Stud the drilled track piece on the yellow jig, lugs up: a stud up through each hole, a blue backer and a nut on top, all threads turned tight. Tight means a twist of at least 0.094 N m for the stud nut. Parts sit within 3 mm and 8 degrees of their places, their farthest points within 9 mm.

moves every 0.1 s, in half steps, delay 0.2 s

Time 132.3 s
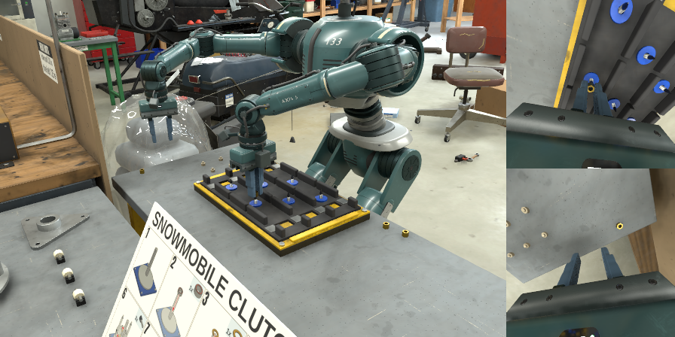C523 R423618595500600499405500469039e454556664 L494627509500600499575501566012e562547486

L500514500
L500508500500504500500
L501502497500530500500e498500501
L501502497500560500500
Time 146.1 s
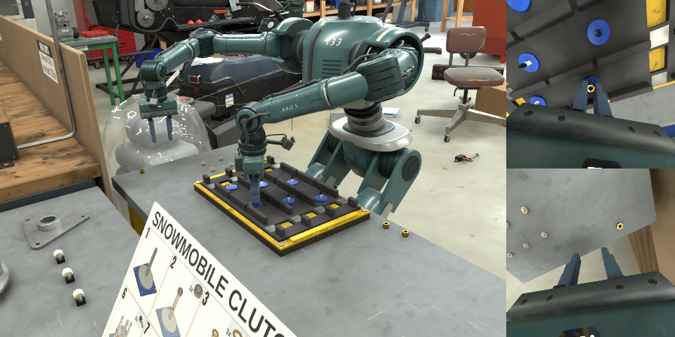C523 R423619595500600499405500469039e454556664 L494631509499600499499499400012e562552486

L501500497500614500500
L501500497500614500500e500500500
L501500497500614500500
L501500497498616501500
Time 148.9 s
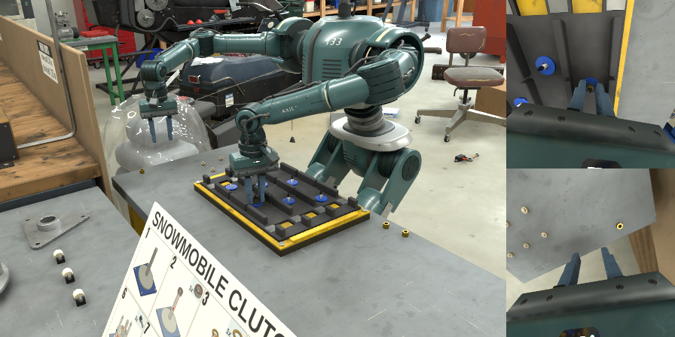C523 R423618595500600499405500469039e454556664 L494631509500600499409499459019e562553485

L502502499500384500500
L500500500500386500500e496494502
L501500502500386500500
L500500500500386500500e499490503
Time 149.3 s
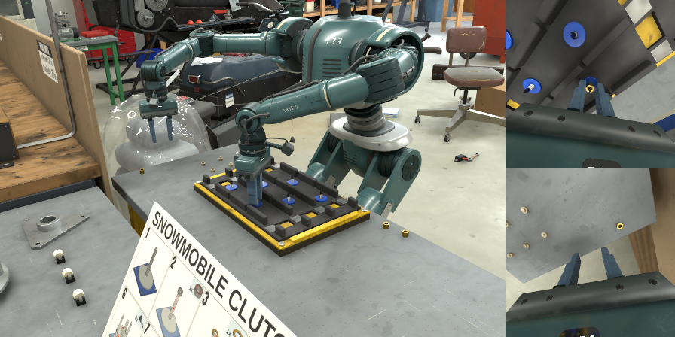C523 R423619595500600499405500469039e454556664 L495631509500600499460499408019e562552485

L500500500500384500500
L500498500500384500500
L500498500500386500500
L500502500500386500500e498494501
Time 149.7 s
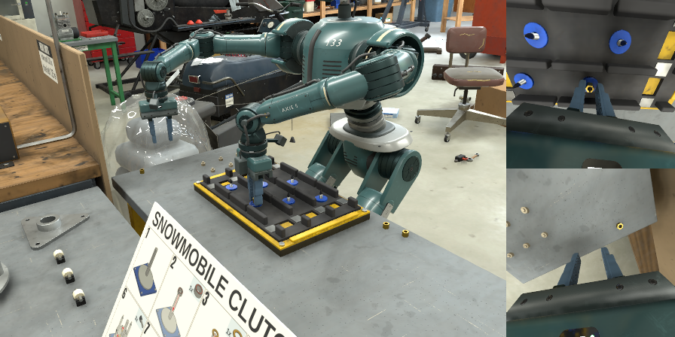C523 R423619595500600499405500469039e454557664 L495631509500600499550499413019e561551486

L498500501500386500500
L500500500500388500500
L502500499500396500500e498496501
L500500500500412500487
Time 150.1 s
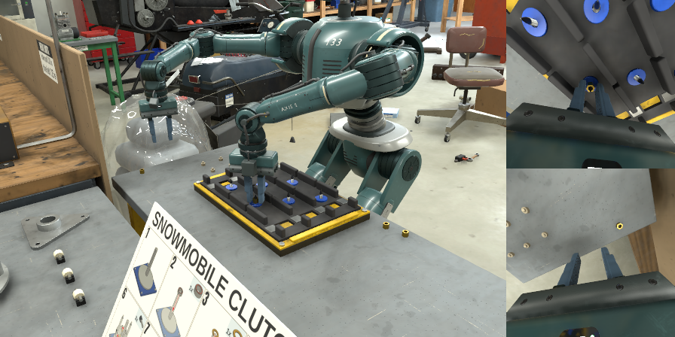C523 R423618595500600499405500469039e454556664 L494631509500600499598500479019e561550486

L498500501501446502500
L500502500500478500500
hold
hold
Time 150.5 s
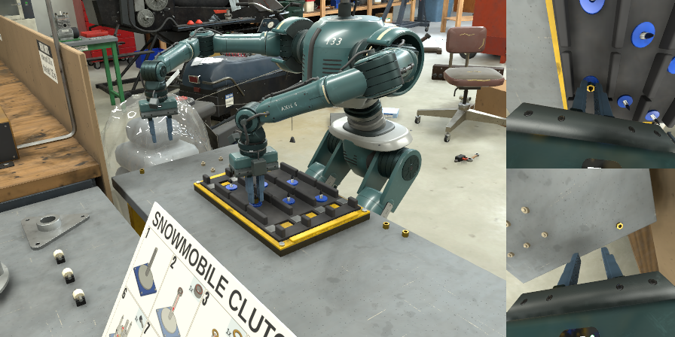C523 R423618595500600499405500469039e454556664 L495631509500600500592500539012e561550486

L499500498500536500500e498498501
L499502498500574500500
L499500498500598500500
L500500500500608500500e504504498
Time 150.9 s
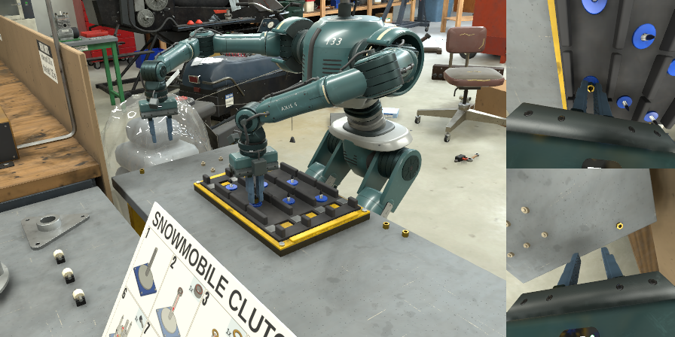C523 R423618595500600499405500469039e454556664 L495631509500600499595500532012e561550486

L500500500500614500500
L500500500500616500500e502502499
L500500500500616500500
L500500500500616500500
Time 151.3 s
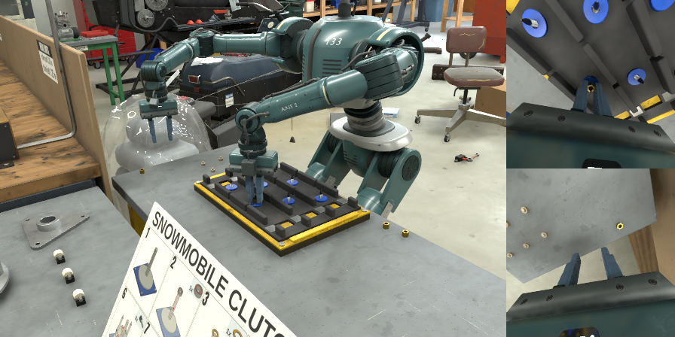C523 R423619595500600499405500469039e454556664 L495631509500600499595500468012e561551486

L502500499500614500500e502502499
L501500497500614500500
L501502497500616500500
L501502497500616500500e500502500
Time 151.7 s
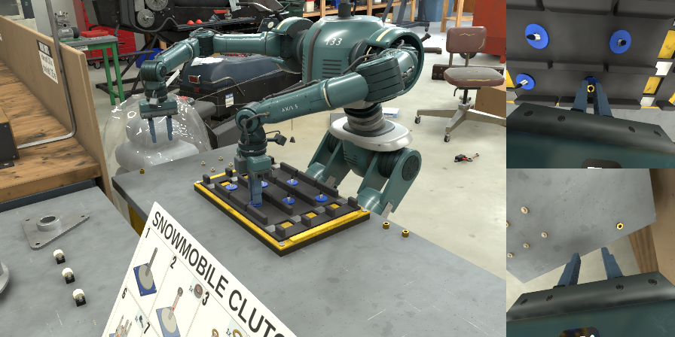C523 R423619595500600499405500469039e454556664 L494631509499600499530499405012e562552486

L501500497500614500500
L501500497499614498500
L501500497500614500500e502500499
L501500497500614500500
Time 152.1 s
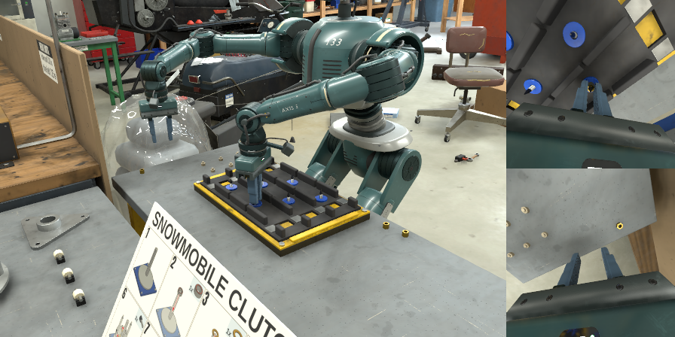C523 R423619595500600499405500469039e454556664 L495631510499600500449499414012e562552486

L501500497500616500500
L501500497500614500500
L501500497500614500500e500500500
L501500497498614501500
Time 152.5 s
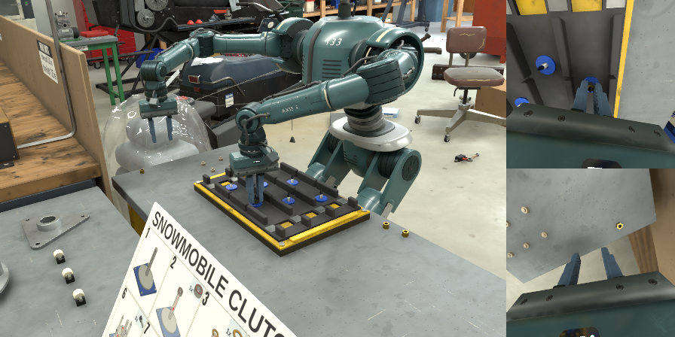C523 R423618595500600499405500469039e454556664 L495631510500600500402500480012e562553485

L499500498498614501500
L499500498500614500500e500502500
L499500498500616500500
L499500498500614500500
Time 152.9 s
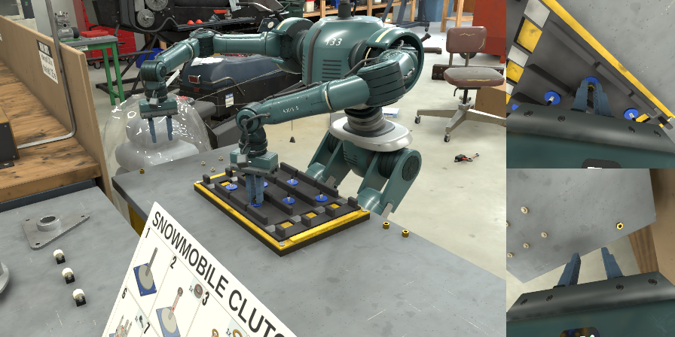C523 R423619595500600499405500469039e454556664 L495631510500600499419500559012e562554485

L499500498500604500500e500500500
L499500498500588500510
L499500498500554500507
L499500498500514500500
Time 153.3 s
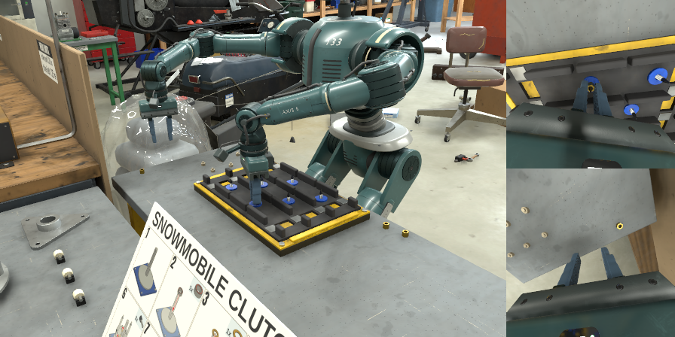C523 R423618595500600499405500469039e454556664 L495631510500600499486500599012e562555485

L500502500500466500500
L501500502500430500500e498498501
L500500500500404500500
L500500500500392500500e496496502
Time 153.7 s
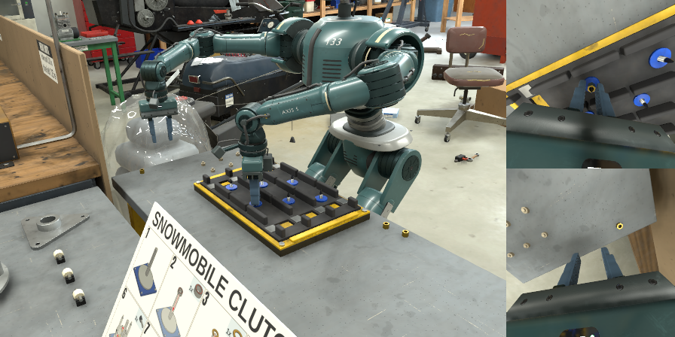C523 R423618595500600499405500469039e454556664 L494631509500600499500501600019e562555485

L500500500500386500500
L500500500500384500500e496496502
L500500500500384500500
L500500500500386500500e496496502
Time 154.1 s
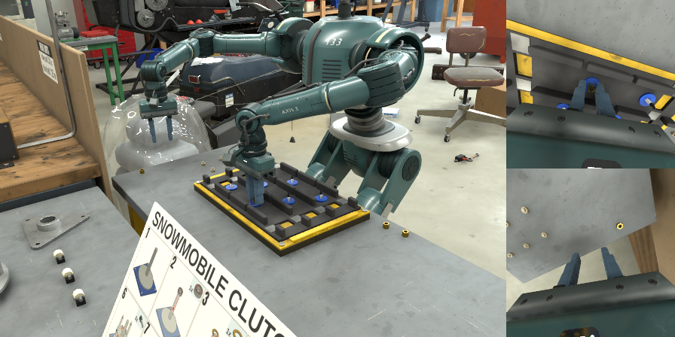C523 R423619595500600499405500469039e454556664 L495631509500600499432500573019e562554485

L500500500500386500500
L500500500500386500500e496496502
L500500500500386500500
L500500500500386500500e496496502
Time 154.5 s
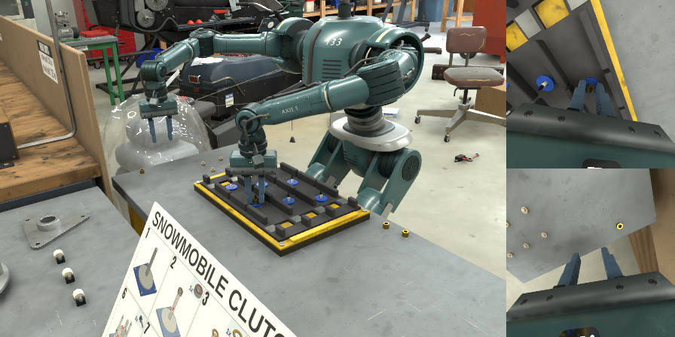C523 R423618595500600499405500469039e454556664 L495631509500600499400500509019e562554485

L501500502500384500500
L500500500500384500500e496496502
L500500500500386500500
L500500500500386500500e496496502
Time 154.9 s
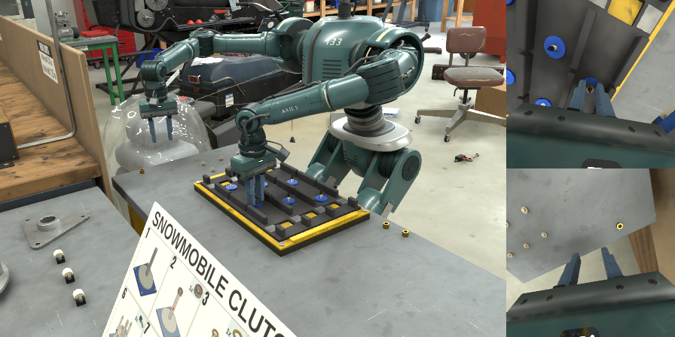C523 R423618595500600499405500469039e454556664 L494631509500600499434499425019e562553485

L501500502500386500500
L500500500500386500500e496494502
L500500500500384500500
L500500500500384500500e499490503
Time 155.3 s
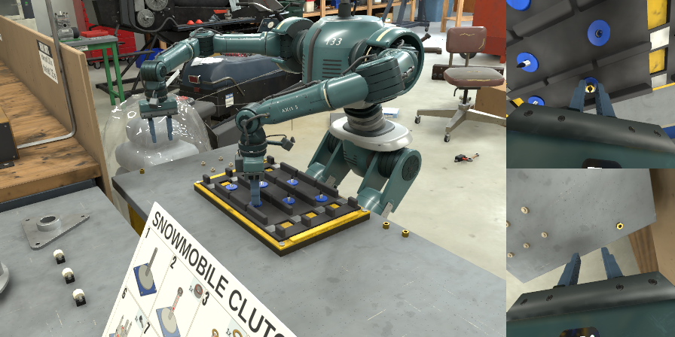C523 R423618595500600499405500469039e454556664 L495631509500600499511499401019e562552486

L500500500500384500500
L500498500500386500500
L500498500500386500500
L500500500500386500500e498494501
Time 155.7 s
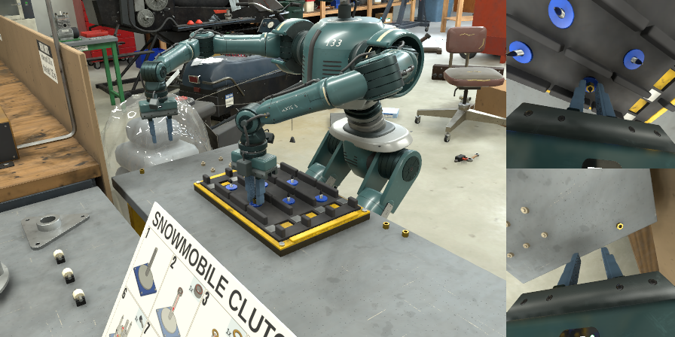C523 R423619595500600499405500469039e454557664 L495632509500600499581500442019e561551486

L500500500500396500500
L500500500500412500500
L502502499500448500500
L499500498500480500500
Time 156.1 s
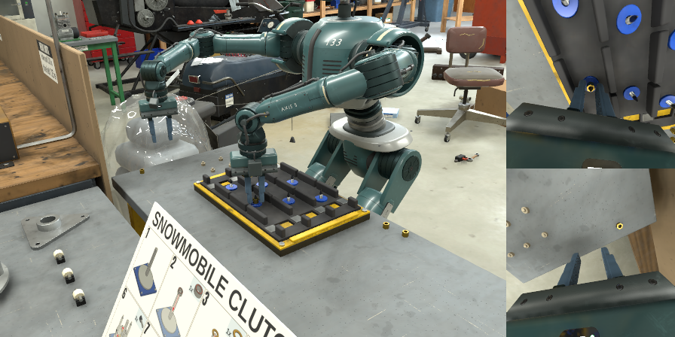C523 R423618595500600499405500469039e454556664 L494631509500600499598500518019e561550486

hold
L500500500500500500487
hold
hold
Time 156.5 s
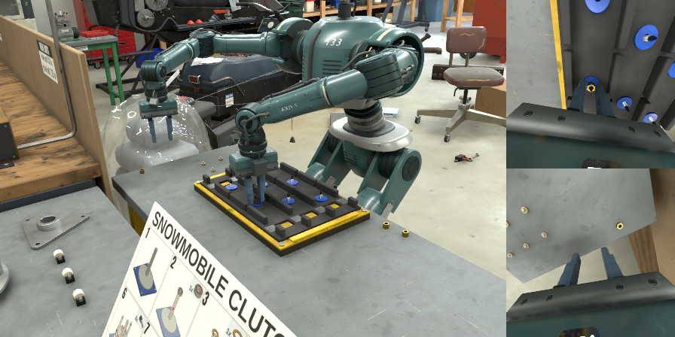C523 R423619595500600499405500469039e454556664 L495631509500600500591500541019e561550486

hold
hold
hold
L500500500500528500500e496496502
L500500500500560500500
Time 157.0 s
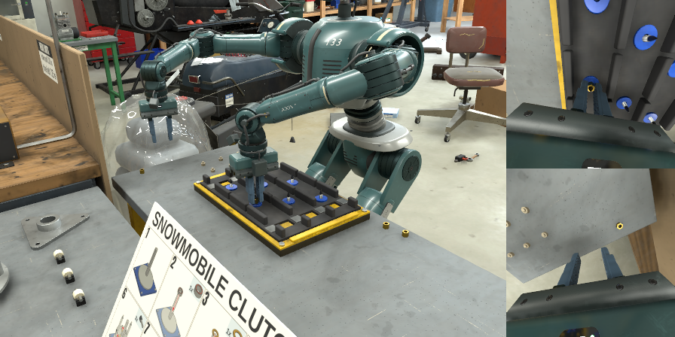C523 R423618595500600499405500469039e454556664 L495631509500600500591500541012e561550486

L500500500500588500500
L500500500500604500500e502502499
L500500500500612500500
L500500500500614500500
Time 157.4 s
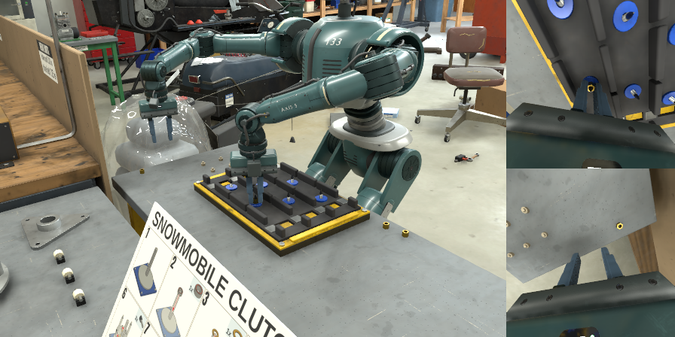C523 R423618595500600499405500469039e454556664 L495631509500600499600500504012e561551486

L500500500500614500500e504502498
L502500499500616500500
L502500499500616500500
L502500499500616500500e504502498
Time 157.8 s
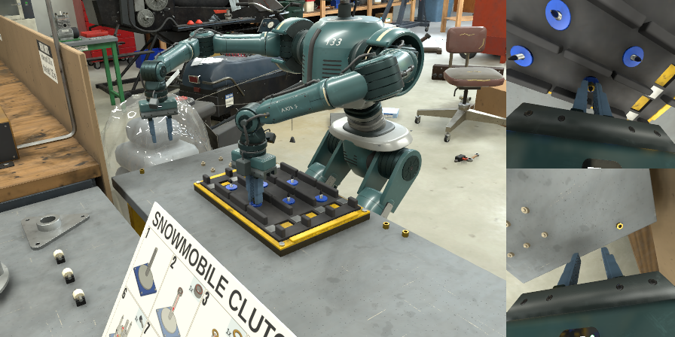C523 R423619595500600499405500469039e454556664 L494631509500600499563500423012e561551486

L502500499500614500500
L502500499500614500500
L502500499500616500500e500500500
L501500497500616500500
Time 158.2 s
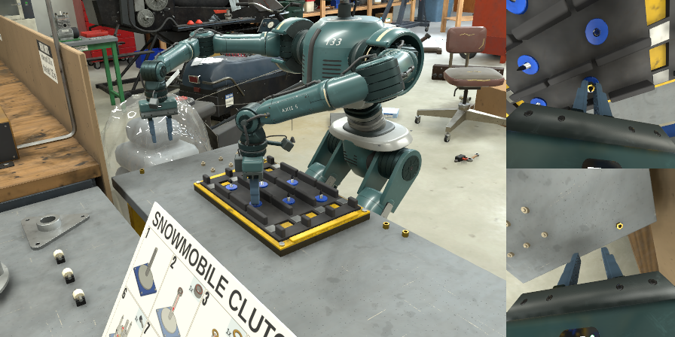C523 R423618595500600499405500469039e454556664 L494631510499600499495499400012e562552486

L501500497499614498500
L501500497500614500500
L501500497500614500500e502500499
L501500497498614501500
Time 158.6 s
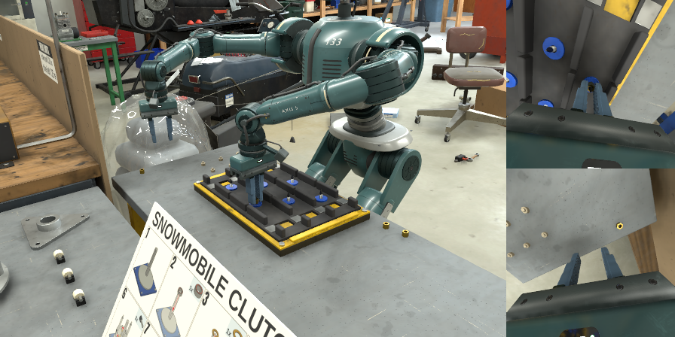C523 R423618595500600499405500469039e454556664 L494631510500600500417500445012e562553486

L501500497498614501500
L500500496500616500500e502502499
L500500496500616500500
L498500496498614501500
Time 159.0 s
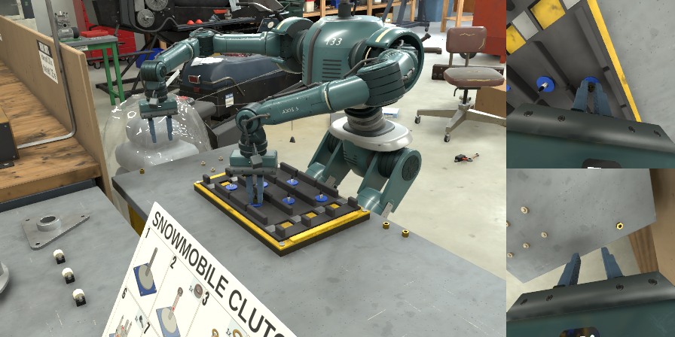C523 R423619595500600499405500469039e454556664 L495631510500600500403500524012e562554485

L499500498498598501500e500500500
L499500498498578501500
L499500498500546500500
L500500500500518500500
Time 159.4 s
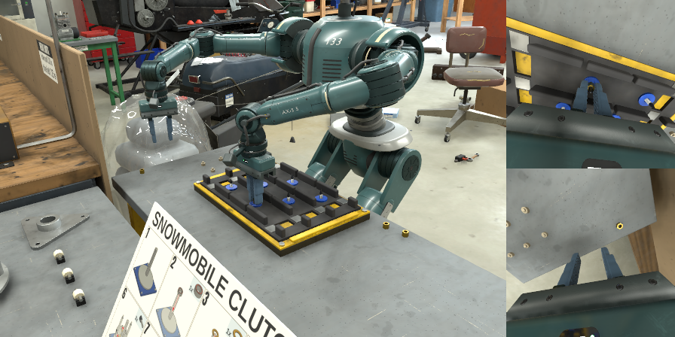C523 R423618595500600499405500469039e454556664 L495631510500600500439500579012e562554485

hold
hold
L502500499500502500510
L502500499500502500508
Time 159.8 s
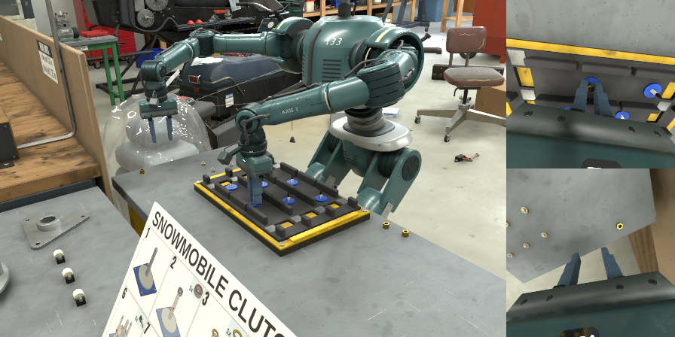C523 R423619595500600499405500469039e454556664 L494631509500600499456500590013e562555485

hold
hold
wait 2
L498488501
L500474500500498500500
